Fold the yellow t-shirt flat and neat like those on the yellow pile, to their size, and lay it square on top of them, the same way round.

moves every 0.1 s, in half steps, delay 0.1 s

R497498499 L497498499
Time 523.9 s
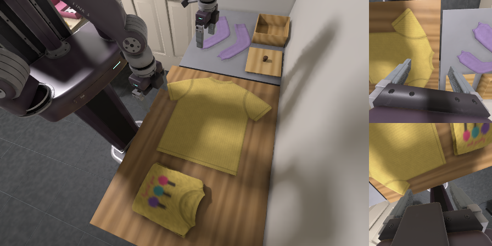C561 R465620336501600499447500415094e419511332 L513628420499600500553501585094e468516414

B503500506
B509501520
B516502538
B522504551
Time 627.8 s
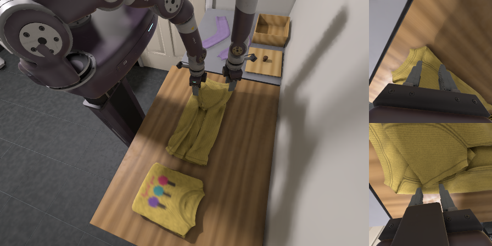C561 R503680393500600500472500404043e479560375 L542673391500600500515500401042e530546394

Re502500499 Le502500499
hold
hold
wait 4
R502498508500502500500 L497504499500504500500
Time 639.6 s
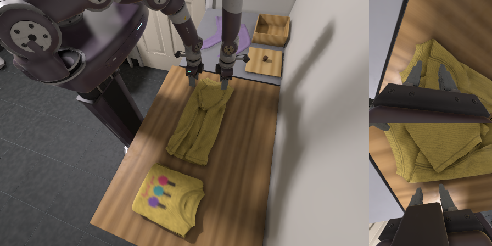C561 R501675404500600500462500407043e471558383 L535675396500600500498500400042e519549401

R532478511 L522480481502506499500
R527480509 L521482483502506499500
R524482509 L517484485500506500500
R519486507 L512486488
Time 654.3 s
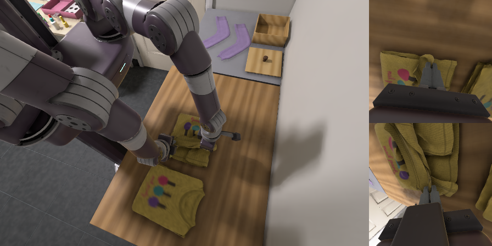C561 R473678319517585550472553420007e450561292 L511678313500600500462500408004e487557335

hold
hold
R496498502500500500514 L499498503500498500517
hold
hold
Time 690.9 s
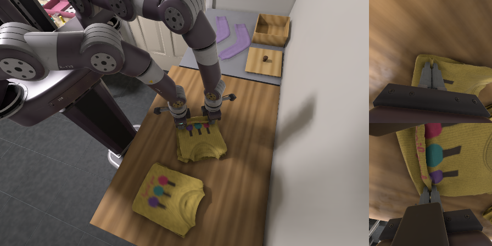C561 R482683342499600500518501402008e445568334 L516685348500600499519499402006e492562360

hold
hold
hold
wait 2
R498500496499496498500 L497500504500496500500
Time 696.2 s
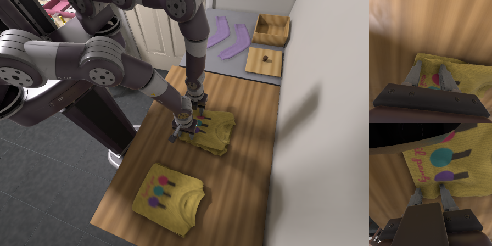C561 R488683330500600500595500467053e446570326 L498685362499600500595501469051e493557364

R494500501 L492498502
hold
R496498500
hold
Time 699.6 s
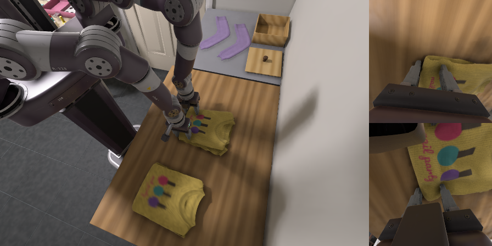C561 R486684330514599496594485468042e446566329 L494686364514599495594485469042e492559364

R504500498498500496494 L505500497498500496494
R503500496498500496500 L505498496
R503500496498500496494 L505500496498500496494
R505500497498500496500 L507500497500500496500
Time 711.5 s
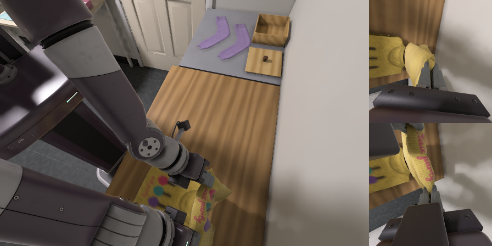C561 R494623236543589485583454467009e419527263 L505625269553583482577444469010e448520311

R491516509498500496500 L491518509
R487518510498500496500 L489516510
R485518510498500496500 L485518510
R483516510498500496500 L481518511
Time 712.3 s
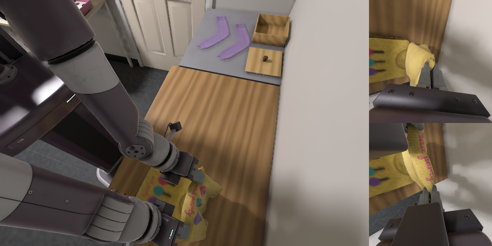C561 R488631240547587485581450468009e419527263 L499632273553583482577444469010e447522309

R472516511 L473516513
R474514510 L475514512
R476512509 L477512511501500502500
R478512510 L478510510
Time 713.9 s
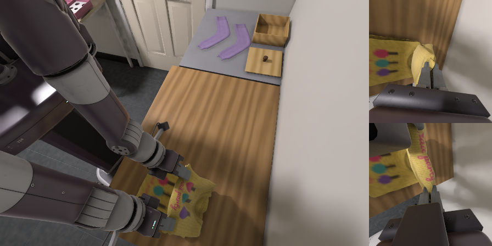C561 R479636243547587485581450468009e418527264 L490638276551584482578445469010e445523307

R480514509 L480514509
R477516508 L477516508
R476518509 L476518509501500502500
R474520510501500502500 L475520512
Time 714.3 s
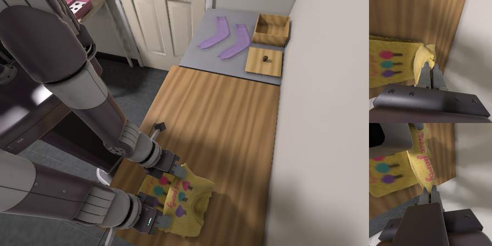C561 R475640245547587485581450468009e418528264 L486641278551584483578446469010e444525305

R472522511 L473524513502502504500
R472524511 L472524511
R469526515501500502500 L470526512500500504500
R469528515 L469528515500500504500
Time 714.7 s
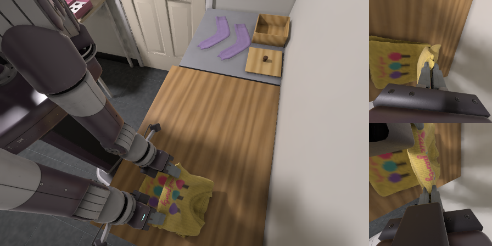C561 R470645247547587485581451468009e418530264 L480646280549586483579448468010e443528303

R468528513501500502500 L469530515502500504500
R468530513501500502500 L469530515502500504500
R470530512502500504500 L470530512503500505500
R470532512502500504500 L471532514503500505500
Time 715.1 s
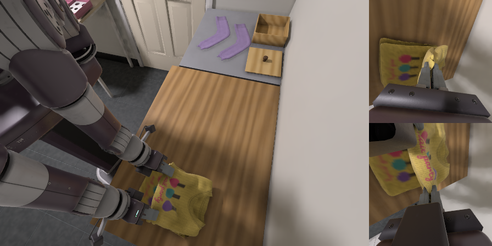C561 R464651249545588486582453467009e419534264 L474653282546587484581451468010e441533300

R472532511 L472530511500500504500
R473532513500500504500 L474532510500500504500
R475530512 L475532512503500505500
R477530511502500504500 L477530511503502505500
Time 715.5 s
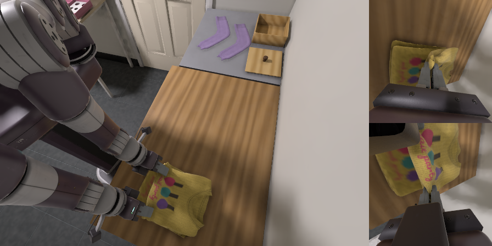C561 R458659252543589487583455467009e421539264 L468660285543589485583455467010e440539298

R478530510502500504500 L478530510501502506500
R480528509502500504500 L482528509501500506500
R482528509502500504500 L484526508503500505500
R486524507503500505500 L486524507503500505500
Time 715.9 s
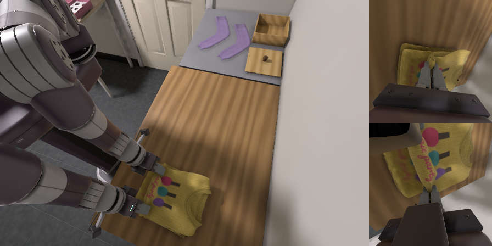C561 R453666254540591488584458466009e422545264 L464667287539591487585459467010e440544296

R487522506 L486522507
R489518505500500504500 L489518505500500504500
R493510503 L493510503
L497502504501500502500
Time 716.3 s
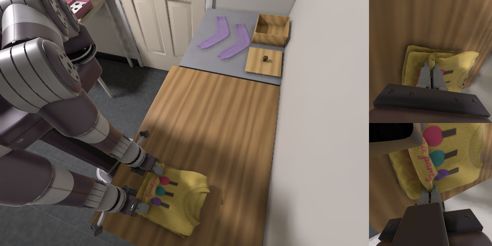C561 R451671255537592489586462466009e423549264 L461672288536592488586462466010e440548295

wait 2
R498498501 L498498501
hold
R496498502
R495498503503504501500 L496500502500502500500
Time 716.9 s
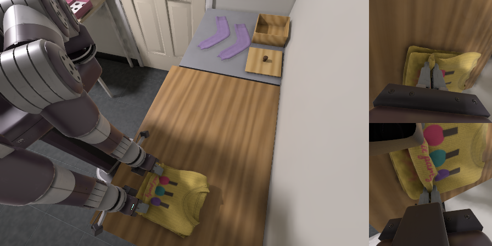C561 R451671255536592489586462466009e423549264 L461672288535593488586463466010e440549295

R490498502503506501500 L496500500503506501500
R486500502503506501500 L493500499503508501500
R484500503504506503500 L493500499503508501500
R486502502502506504500 L493502499504506503500
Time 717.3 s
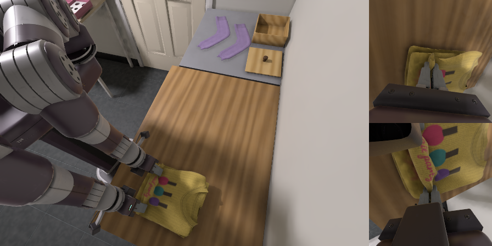C561 R448672255535593489585464462009e423549264 L460673288535593488585463462010e439549295

R487502502502506504500 L494504501504504505500
R490504502503504505500 L494504501503502505500
R492506502503502507500 L496506502503502505500
R495508503503500507500 L495508503503500507500
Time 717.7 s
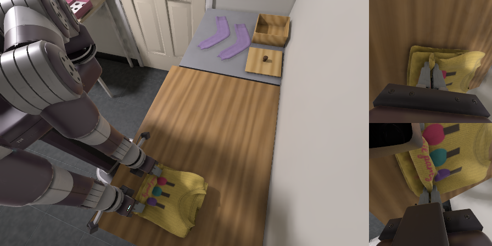C561 R446673255531594490585467459009e423549264 L459674287532594489585467459010e440549295

R495508503503500507500 L495508503502500508500
R495508503501500506500 L495510503502500508500
R495508503501500506500 L496510502
R495508503 L498508501502500504500
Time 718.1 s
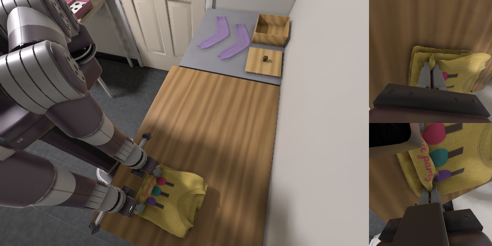C561 R446674255527596491586471458009e423550263 L459675287527596491587472459010e441550295

R494506501502500504500 L498506501
hold
hold
hold
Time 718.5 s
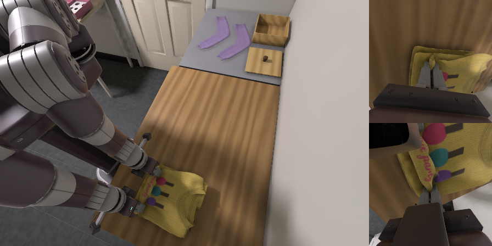C561 R446674255527596491586472458009e423550263 L459675287526596491587472459010e441550295

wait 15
R493504503503500505514 L496504502502502504515
R491502504504500514508 L495500503505502511507
R493500503505500515500 L493498503505502515500
R491498504505498515507 L492498506505500515506
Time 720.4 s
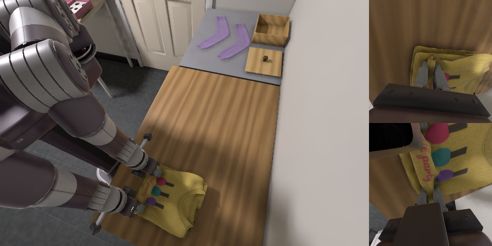C561 R445674255520598494588479458018e423549263 L458675288520598493588479457018e443549296

R487498506505500515515 L490500507504500514515
R486500507504500514500 L490498507503500512500
R490500507503500512508 L490498507505500511508
R490500507502500510500 L489500505505500511500
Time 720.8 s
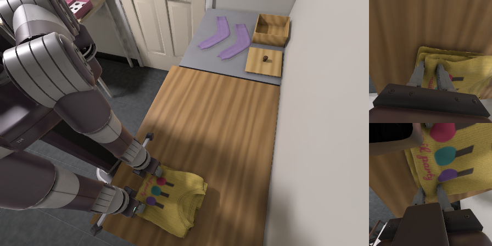C561 R443674256512599496590488458041e424549263 L456675289512599496589487457041e445548297

R491498504502500510509 L489500505502500510509
R489498505502500508500 L490498507502500508500
R490498507501500506508 L490498507503500505508
R490498507501500506500 L489498505503500505500
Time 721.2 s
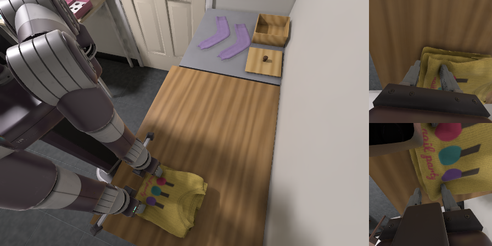C561 R441674257506600498590494457058e424549263 L454675290506600498590494457058e446548298

R491498504501500506504 L489500505502500504504
R493500503 L492500506502500504500
R495500504501500502500
hold
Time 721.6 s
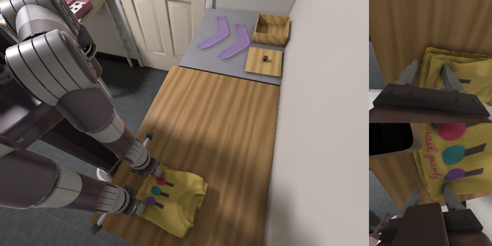C561 R440674258503600499590497457062e424548264 L453675290503600499590497457062e446547298

hold
R496500502
hold
hold
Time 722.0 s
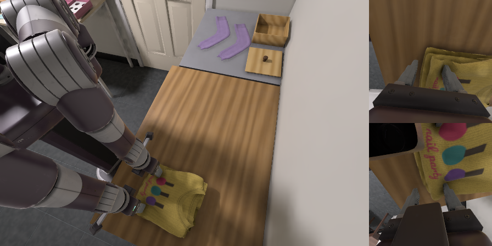C561 R440674258502600499590497457062e425548264 L453675290503600499590497457062e446547298

Re507504497
hold
hold
hold
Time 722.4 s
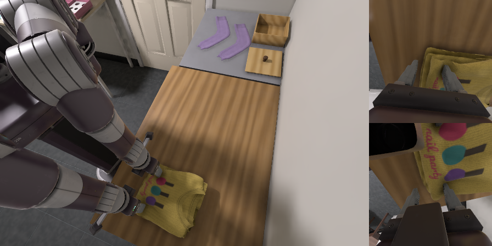C561 R440674258502600499590498457062e425548263 L453675290503600500590497457062e446547297

hold
hold
R498490501 L498484501496498500500
R498480501 L498468501491498500500
R498472501 L497456504490498498500
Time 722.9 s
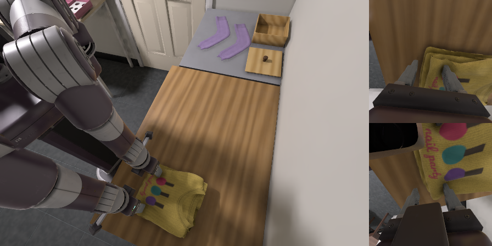C561 R440673258502600499590498457062e425548263 L453673290503600498590496458062e446546298

R497470504 L498454510490496498500
R499468503 L502456514492496497500
R500468500 L508458523493496494500
R504468494501498502500 L519458535494496492500
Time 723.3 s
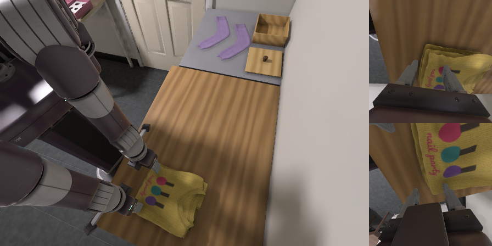C561 R440666258502600499590498457062e424542264 L454663291506599491591490460062e441539309

R507468488 L529458546494496492500
R511468481501496502500 L533462555494496492500
R513470476501494502500 L535466559495494494500
R518470474501494502500 L535474559497494495500
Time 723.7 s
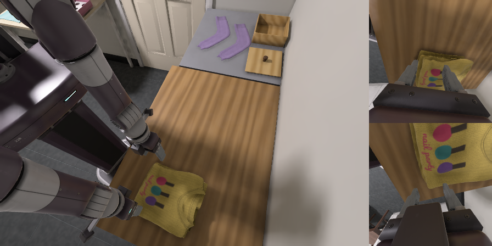C561 R442659254501600500592499460062e422535262 L461654302513598485592482465062e437531328

R520472473501496502500 L536480556499496494500
R520474473501496502500 L536484554
R519476475 L536486554502496495500
R519478480 L536488554e522488523
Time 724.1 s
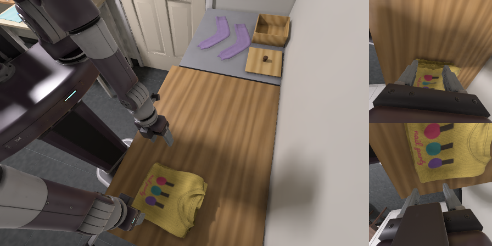C561 R446654249500600501593501463062e420533260 L468650312516597484592479467062e435530338

R517480481500498500500 L537490551505498496500e526488518
R517482481e498498496 L537492549505498496500e528488513
R516484483e496498495 L532494544505498496500e529490510
R513486485e498500496 L528498540505498496500e529492506
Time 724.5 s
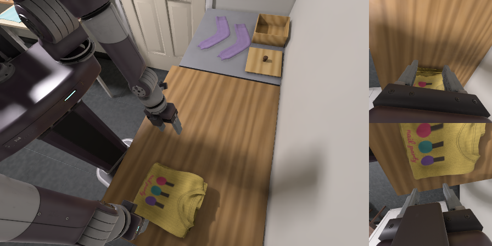C561 R450650245499600501593501464062e420532258 L476648322519597486592477468062e439528343

R512488488e498500496 L523500534505498496500e528494502
R506492493e499502498 L515500522e523494498
Re500502500 Le514496496
hold
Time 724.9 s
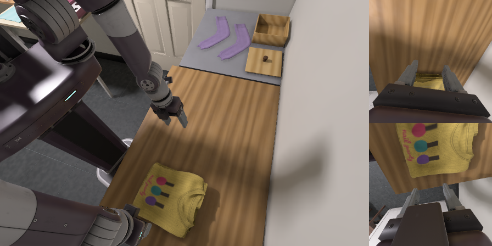C561 R453648243499600500593501464062e419532257 L480648327521597489592476468062e443527345

hold
hold
hold
L498498501
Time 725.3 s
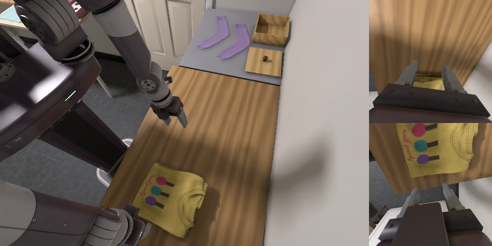C561 R453648243499600500593501464062e419532257 L480648327522597489592476468062e443527345

hold
hold
hold
hold
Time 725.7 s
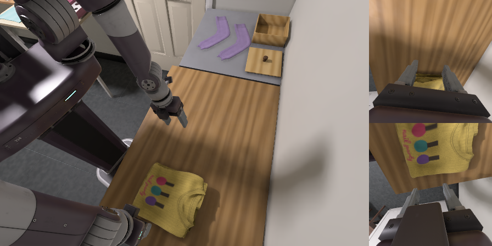C561 R453648243499600500593501464062e419532257 L480648327522597489592476468062e443527345

done
